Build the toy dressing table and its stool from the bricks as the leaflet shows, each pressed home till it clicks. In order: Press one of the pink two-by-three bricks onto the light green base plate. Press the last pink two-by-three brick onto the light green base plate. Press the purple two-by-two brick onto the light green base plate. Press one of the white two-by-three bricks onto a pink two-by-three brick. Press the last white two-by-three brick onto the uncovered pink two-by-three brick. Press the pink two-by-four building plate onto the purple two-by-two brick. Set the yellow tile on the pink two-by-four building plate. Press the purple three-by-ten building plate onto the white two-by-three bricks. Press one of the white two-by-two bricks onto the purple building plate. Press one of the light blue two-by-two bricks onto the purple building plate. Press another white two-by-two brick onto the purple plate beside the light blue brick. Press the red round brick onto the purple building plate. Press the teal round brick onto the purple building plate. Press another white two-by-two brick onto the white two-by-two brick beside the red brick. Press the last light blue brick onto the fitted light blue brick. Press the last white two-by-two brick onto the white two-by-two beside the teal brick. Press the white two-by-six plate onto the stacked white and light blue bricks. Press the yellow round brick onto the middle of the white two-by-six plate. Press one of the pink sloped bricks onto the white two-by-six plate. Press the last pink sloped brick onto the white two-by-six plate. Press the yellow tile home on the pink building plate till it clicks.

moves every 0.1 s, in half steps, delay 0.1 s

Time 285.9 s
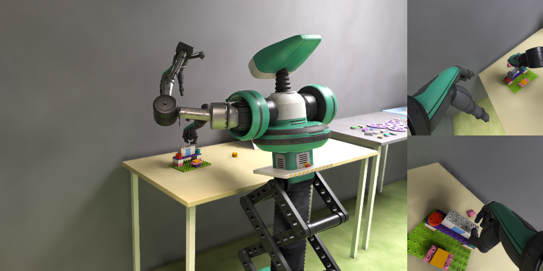C515 R484653762500600500432500573006t517532606i518562608m506543574r490541566l479539560e586605746 L469575707500600499557500418096t515512623i521394624m504394625r487393622l472396602e465583625

R462502465e461482475
R465502465499500498500e461476475
R474502473e470476481
R484508486e483486487
R495516496
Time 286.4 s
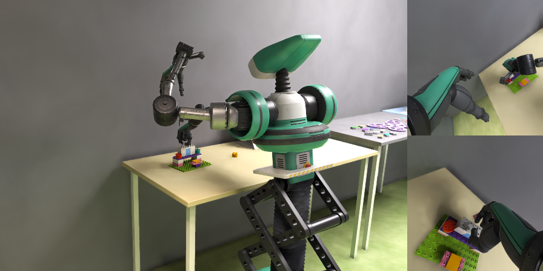C515 R476653755501600499432501573005t517532606i518562608m506543574r490541566l479539560e579602741 L468575707500600499557500418096t515512623i521394624m504394625r487393622l472396602e465583625

R499526498
R501534502
R502538499
R502548499
R502550499
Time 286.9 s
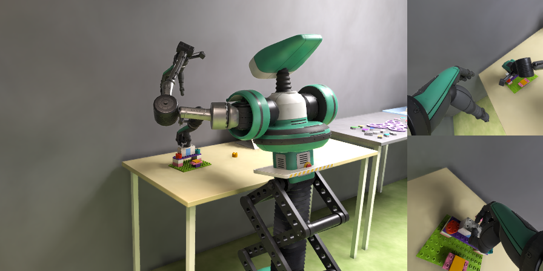C515 R475656754500600500432500573005t517532605i518561606m506543574r490541566l479539560e578603739 L469574707500600500557500418096t515512623i521394624m504394625r487393622l472396602e465583625

Rt501500503i500501504
R501530502i499501505
R501510502t501499504
R501506502t501499504i499501505
R500508500t501499504i499501505
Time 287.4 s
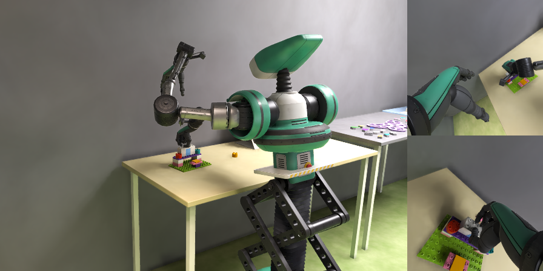C515 R475656754500600499432500573004t517533605i518561606m506544574r490541566l479539560e578604740 L469575707500600499557500418096t515512623i521394624m504394625r487393622l472396602e465583624

Ri499502505
Ri499503504
Rt501499501
R501510502t501495501i498507502
R503498501t501489501i498514502
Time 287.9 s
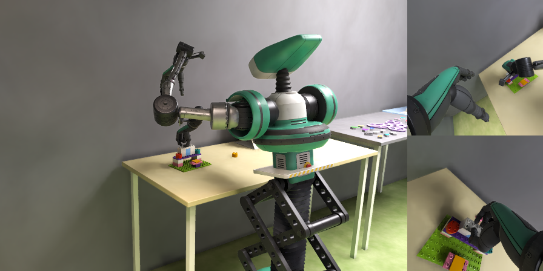C515 R475655754500600499432501573004t517533608i518560609m506544574r490541566l479539560e578603739 L469575707500600500557500418096t515512623i521394624m504394625r487393622l472396602e465583625

R504480502t499482501i497522500
R511456507500496500500t498483502i497521501e514470522
R531446516500490500500t496485508i499515509
R566460535502484499500t498489511i500507511
R591486550500480500500t498494509
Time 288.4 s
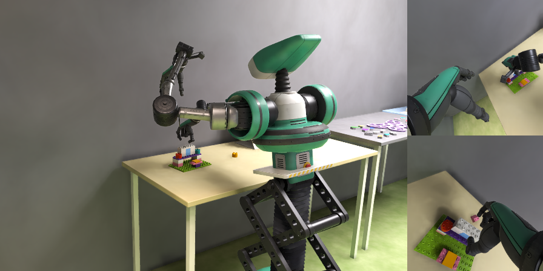C515 R479647756501600500429501570040t515510614i514588616m506544574r490541566l479539560e581600744 L468575707500600500557500418096t515512623i521394624m504394625r487393622l472396602e465583625

R605510557500478500500e615504566
R606524559500478500500t499500501e617506553
R605532557500478500500t501500500e616508540
R604532556500480500500e612508530
R604530556499480498500e609504520
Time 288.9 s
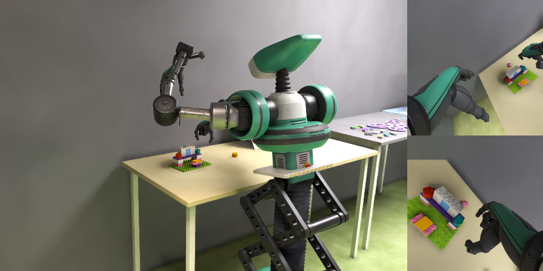C515 R505650771500600501417500556044t515506621i515588621m506544574r490541566l479539560e608602758 L469575707500600500557500418096t515512623i521394624m504394625r487393622l472396602e465583625

R604532556499478498500e605500511
R603530557498478501500e601496504
R604532556498478501500
R603536554499480498500
R595536552500480500500
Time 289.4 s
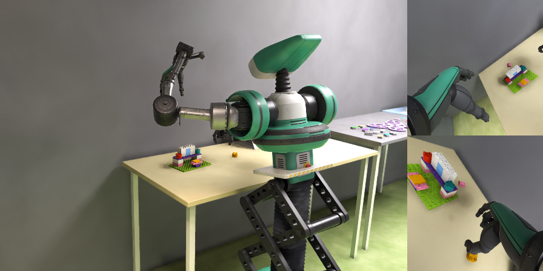C515 R531657785500600500408500540045t515506621i515588621m506544574r490541566l479539560e635603761 L469575707500600499557500418096t515512623i521394624m504394625r487393622l472396602e465583625

R582538546500482500500
R564538536500486500500
R538538519
R514534508500496500500
R501524502
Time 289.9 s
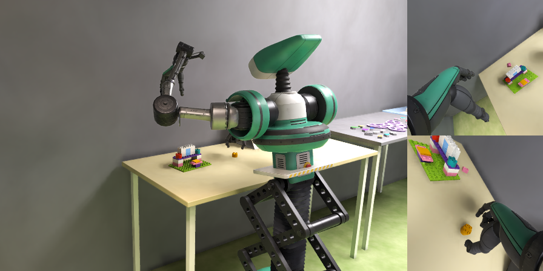C515 R547666794500600500404500529045t515506621i515588621m506544574r490541566l479539560e648605758 L469575707500600499557500418096t515512623i521394624m504394625r487393622l472396602e465583625

R500514500
R499506498
hold
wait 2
R499518498t500503495i500495493
R499534498t500505492
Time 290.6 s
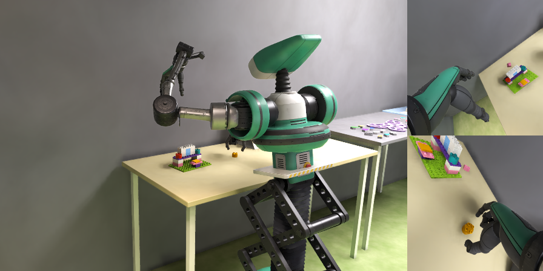C515 R547668794500600500404500528045t515506621i515588621m506544574r490541566l479539560e648606758 L469575707500600499557500418096t515512623i521394624m504394625r487393622l472396602e465583625

R498546497t500505492i500496492e491504501
R497542499502500499500t500504493i501496493
R498532501t501505494i501495494
R500524500t501504495i501495496
R500514500500500500500t500504497i500496499
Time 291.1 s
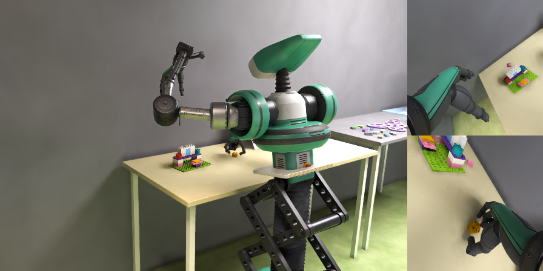C515 R547677793500600500404500528032t516514609i516579609m506544574r490541566l479539560e646608758 L469575707500600499557500418096t515512623i521394624m504394625r487393622l472396602e465583625

R500508500t500504499i500495500
R500504500t500505499i500495500
Rt501505500i501495500
Ri501495500
Ri501495500
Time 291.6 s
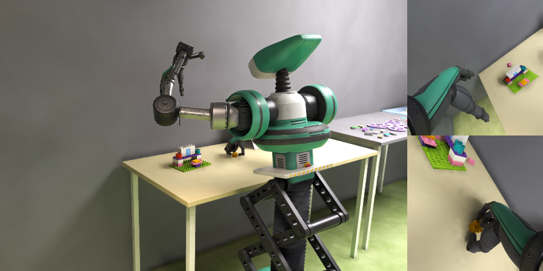C515 R547678793500600500404500528022t516521606i517571608m506544574r490541566l479539560e645609757 L469575707500600499557500418096t515512623i521394624m504394625r487393622l472396602e465583625

Rt500501500i500495500
R500500500t500503500i500495500
R500490500t500500499i500499500
R499476498500502500500t501504498i501496498m500500499r500500499l500500499
R489460486500506500500t501508497i502493496m500500497r500500497l500500497
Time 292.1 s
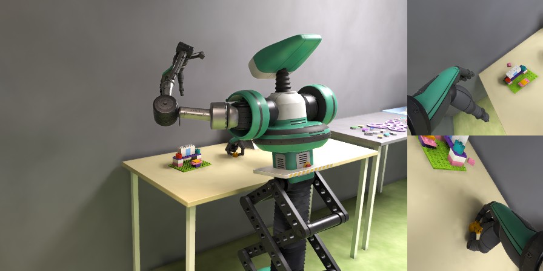C515 R547678793500600500404500528017t517523607i517566608m506544574r490541566l479539560e645608757 L469575707500600499557500418096t515512623i521394624m504394625r487393622l472396602e465583625

R474450469500510500500t501511497i502490495
R455446445500514500500i502489495m500500497r500500497l501501497
R440446429500518500500t500510496i502488494m500500497r500500497l501501498
R430450416500520500500m500500497l501501498
R426454417500522500500m500500497r500500497l500500498e445492513
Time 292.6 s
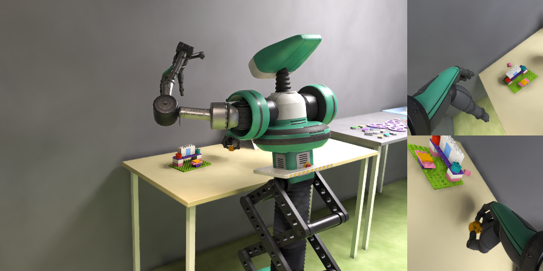C515 R539665784500600500407500537015t518525607i518567608m506544570r490541562l479540556e644606759 L469575707500600499557500418096t515512623i521394624m504394625r487393622l472396602e465583625

R422458421500522500500m500500497l500500498e427492512
R416460427500522500500m500500497r500500497l500500498e414492508
R406462438500520500500
R400464448500520500500m500501497r499501498l500501498
R393466462500520500500
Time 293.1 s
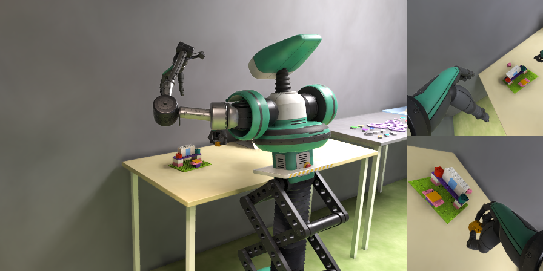C515 R519654765500600501416500554015t518525607i519567608m506544565r491540558l479541553e625605760 L469575707500600499557500418096t515512623i521394624m504394625r487393622l472396602e465583625

R389468472500520500500
R385474481500520500500r500501499e377474463
R388478486501520502500e379470452
R398490490501518502500e392474446
R418506492501516502500
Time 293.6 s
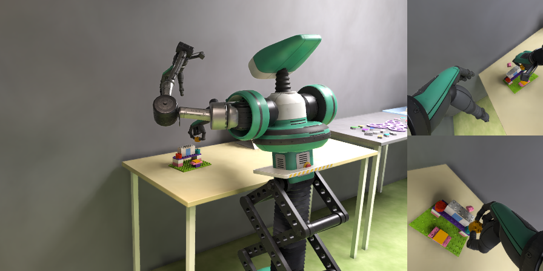C515 R491646758501600501426500568016t518525607i519567608m506545563r490542557l478541551e594602752 L469575707500600499557500418096t515512623i521394624m504394625r487393622l472396602e465583625

R449522496
R478530502501504502500
R498528504501502502500
R501516502
hold
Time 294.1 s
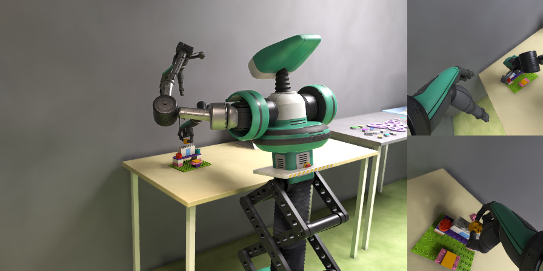C515 R479650757501600501432500573016t518525607i519567608m506545563r490542556l478541551e581602743 L469575707500600499557500418096t515512623i521394624m504394625r487393622l472396602e465583625

R500504500500500500500
hold
hold
hold
R498510501501502497500
R499518503504504495500e489486493
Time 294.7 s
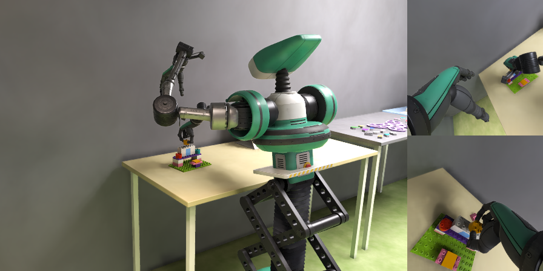C515 R479651757501600501432500573016t518525607i519567608m506545563r490542556l478541551e581603743 L469575707500600499557500418096t515512623i521394624m504394625r487393622l472396602e465583625

R499520503504504495500e489482493
R499514503e495482499
R500510500
R503506501
R501506502
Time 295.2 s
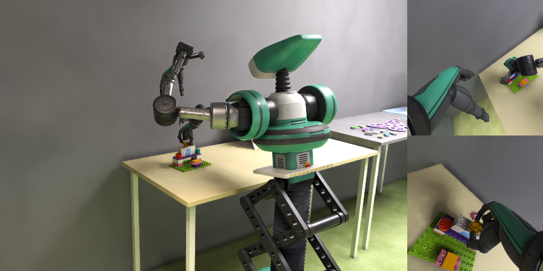C515 R479653757503600503434500575016t518525607i519567608m506545563r490542556l478541551e579601742 L469575707500600499557500418096t515512623i521394624m504394625r487393622l472396602e465583625

R498506501
R497506499
R498506497
R501506497
R503508498
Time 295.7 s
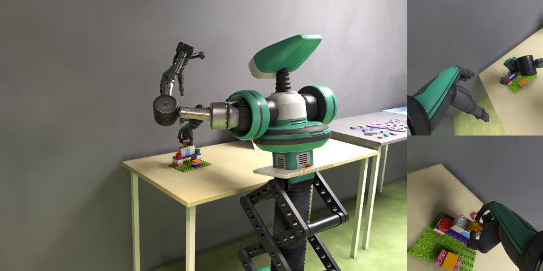C515 R479653757503600503434500575016t518525607i519567608m506545563r490542556l478541551e579601742 L469575707500600499557500418096t515512623i521394624m504394625r487393622l472396602e465583625

hold
R502510499
R500518500
R500526500
R501532502
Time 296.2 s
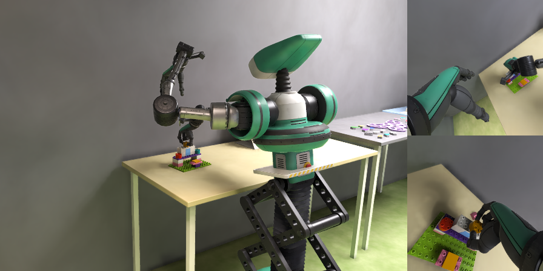C515 R479654757503600503434500575016t518525606i519567608m506545563r490542556l478541551e579601742 L469575707500600500557500418096t515512623i521394624m504394625r487393622l472396602e465583625

R504532502
R504528502
hold
R502516503
R502506503
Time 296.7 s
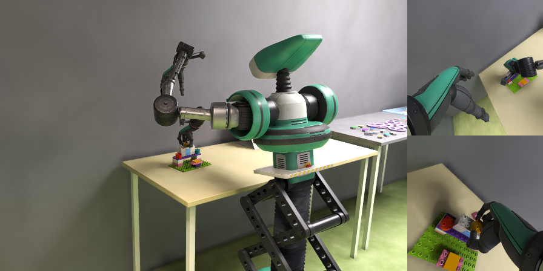C515 R479656757502600503434499575016t517526605i519568607m506545563r490542556l478541551e579602741 L469575707500600500557500418096t515512623i521394624m504394625r487393622l472396602e465583624

hold
R502506503
hold
hold
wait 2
Re503518498
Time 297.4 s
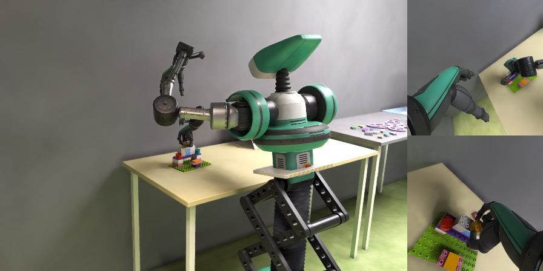C515 R479655757503600503434500575016t518526606i519567608m506545563r490542556l478541551e579602741 L469575707500600499557500418096t515512623i521394624m504394625r487393622l472396602e465583625

Re504536491
Re503544486
Re501540483
Re498536482
hold
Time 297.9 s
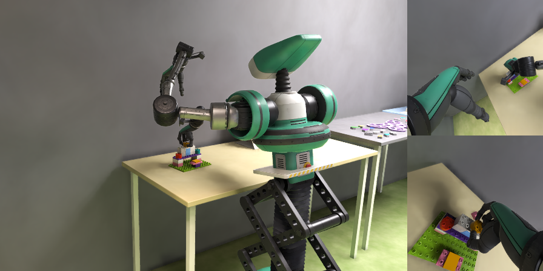C515 R479655757503600503434500575016t518526606i519567608m506545563r490542556l478541551e580610739 L469575707500600499557500418096t515512623i521394624m504394625r487393622l472396602e465583625

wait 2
Rt500505498i500493497
R503504501t500500501i500499500
R504502502t500499500i500501500e502488508
R502500503t500498500i500502500e502482511
R501492502t500497500i500503500e500478512
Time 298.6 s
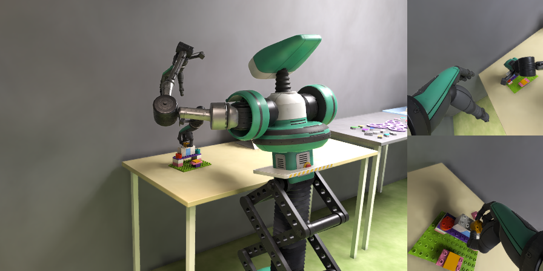C515 R479655757503600503434500575016t517525606i518568608m506545563r490542556l478541551e580612738 L469575707500600499557500418096t515512623i521394624m504394625r487393622l472396602e465583625

R500482500t500496501i500503500e500476512
R504460502498504501500t498492501i499508500m500499504r500499503l500499501e502460518
R515450509498508501500t497488508i497513507m500498507l500498505e507452526
R545454528500518500500t498486513i497515513m500498507r500498504e531462540
R576474547500526500500t499491511m500500506r500499506l500499503e554482549
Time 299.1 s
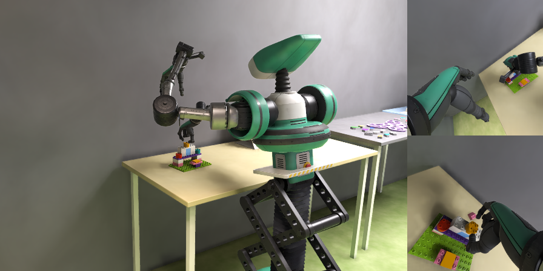C515 R480648758503600502436500577029t516516609i517577610m506543567r490541559l478540553e581605741 L469575707500600500557500418096t515512623i521394624m504394625r487393622l472396602e465583625

R595492559500532500500t498496505m500501505l501500502
R599504562498532501500t499500501
R599510562497532499500t500500501r500500502l501500502
R597512563499532498500t501499500l500500502
R597514563500532500500e569500528
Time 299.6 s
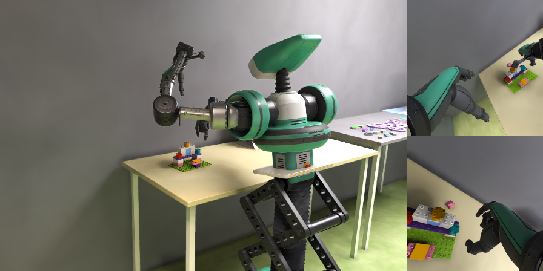C515 R502645772502600501457500590043t514508620i515588621m506544574r490540565l479539557e597606753 L469575707500600499557500418096t515512623i521394624m504394625r487393622l472396602e465583625

R599514562500532500500l500500502e572498526
R599512562500532500500e569498521
R599514562499532498500e566500516
R597514563500532500500e566498511
R598512560500532500500e565498510
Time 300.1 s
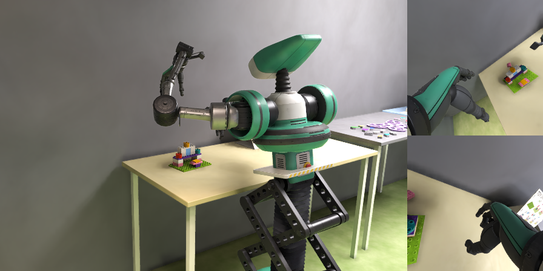C515 R523648786502600501481500598044t515507620i515588621m506544574r490540566l479539560e615608758 L469575707500600499557500418096t515512623i521394624m504394625r487393622l472396602e465583625

R599512554500532500500e565496507
R603514550500532500500
R605512546500532500500
R607514540500530500500
R608514535500530500500
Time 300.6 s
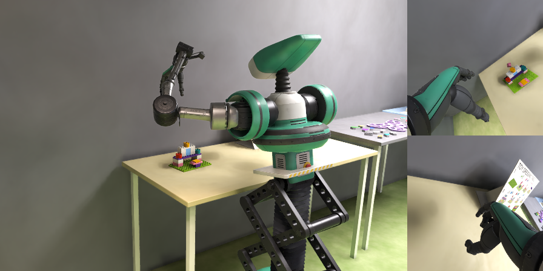C515 R549650800502600500509500600044t515507620i515588621m506544574r490540566l479539560e632608760 L469575707500600499557500418096t515512623i521394624m504394625r487393622l472396602e465583625

R609516529500532500500e570488492
R612514526500532500500e568484489
R612514523498532501500e569482486
R611514521500532500500
R612516518500532500500
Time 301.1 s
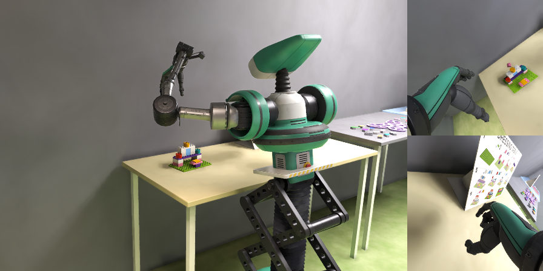C515 R576653808501600500535500594044t515507620i515588621m506544574r490540566l479539560e650606757 L469575707500600499557500418096t515512623i521394624m504394625r487393622l472396602e465583625

R611514521500532500500
R613514520500532500500
R613516520500532500500
R611514521500530500500
R611518521500530500500
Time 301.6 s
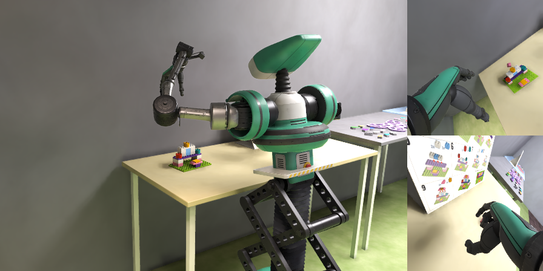C515 R607657814500600500562500578044t515507620i515588621m506544574r490540566l479539560e665603751 L469575707500600499557500418096t515512623i521394624m504394625r487393622l472396602e465583625

R609522520500532500500
R595528517500528500500
R574534513500524500500
R544538506500514500500
R518536503500508500500
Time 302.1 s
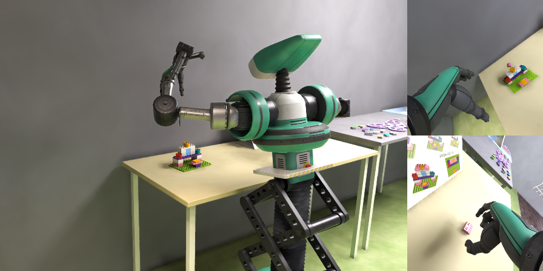C515 R631662819500600500578500562044t515507620i515588621m506544574r490540566l479539560e674599746 L469575707500600499557500418096t515512623i521394624m504394625r487393622l472396602e465583625

R503526501
R498514501
hold
R500504500
hold
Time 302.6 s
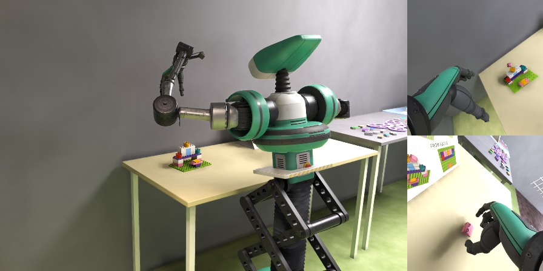C515 R634668820500600500582500558044t515507620i515588621m506544574r490540566l479539560e673601746 L469575707500600499557500418096t515512623i521394624m504394625r487393622l472396602e465583625

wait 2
R498518501t500504495i500495493
R498534504502500499500t500505492
R498546504t500505492i500495492
R499542505t501504493i501496493
R499534503500498500500t501505494i501496494
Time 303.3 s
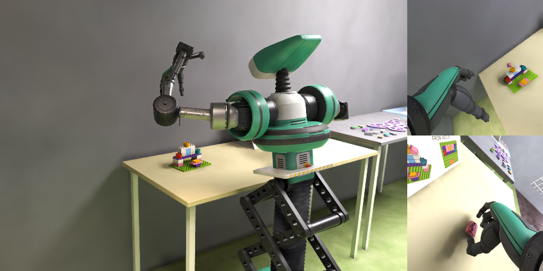C515 R634674820500600500582500558035t515512612i515581612m506544574r490540566l479539560e672603747 L469575707500600499557500418096t515512623i521394624m504394625r487393622l472396602e465583625

R501524502t501504496i501496497
R499514498t500505498i500496499
R500508500t500505499i500495500
R500504500t501505500i501495500
Rt501504500i501495500
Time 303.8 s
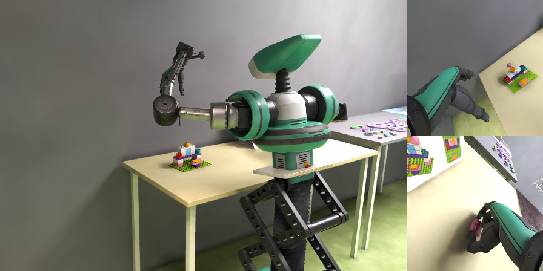C515 R634678821500600500581500558024t516520607i516574608m506544574r490540566l479539560e670605747 L469575707500600499557500418096t515512623i521394624m504394625r487393622l472396602e465583625

Ri501495500
Ri500495500
Rt500501500i500495500
Rt500503500i500495500
Rt500502499i500498499l500500499
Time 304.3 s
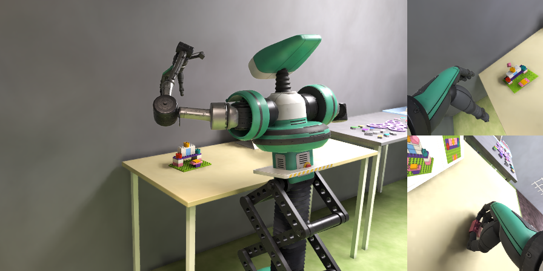C515 R634678820500600500581500558018t517523607i517567608m506544574r490540566l479539560e670605747 L469575707500600499557500418096t515512623i521394624m504394625r487393622l472396602e465583625

Rt500506498i501494497m500500498r500501498l500500498
Rt501511496i502490494m500500497r500500497l501500497
R500496500t501511496i502489494m500500497r500500497
R500486500t501513495i502486494m500500497r500500497l501501497
R487472494500494500500m500500497r500500497
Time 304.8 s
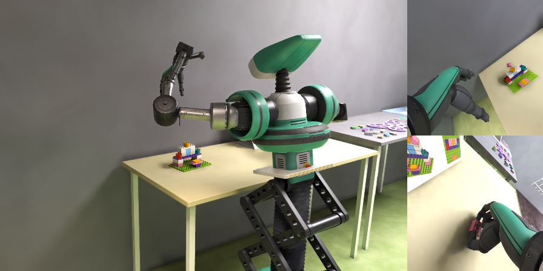C515 R634678820500600500581500558016t517524607i517567608m506544571r490540563l479539557e670605747 L469575707500600499557500418096t515512623i521394624m504394625r487393622l472396602e465583625

R463466485500486500500m500500497r500500497l500500498
R436464476499476498500m500500497r500500497l500500498
R412470467500470500500e491492508
R396474460500466500500m500500497r500501498l500501498e484498512
R388478458500464500500e476506515
